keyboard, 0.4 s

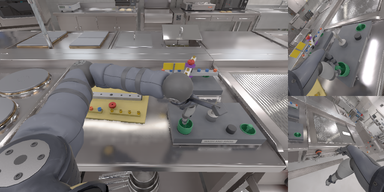R 516 147 3, 0 100 0, 66 0 75, 96, tips 15 -12 123, 21 106 124, 4 106 125, -13 107 122, -28 104 102. L 158 395 347, 0 100 0, -62 0 -78, 5, tips 15 -31 124, 16 -57 125, 7 -45 63, -10 -43 56, -22 -42 51. Base. Head 41 39. Camera 497, 0 64 77, 100 0 0

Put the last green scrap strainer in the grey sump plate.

L> f25 x5 thumb 2 -1 -1 middle 0 0 -1
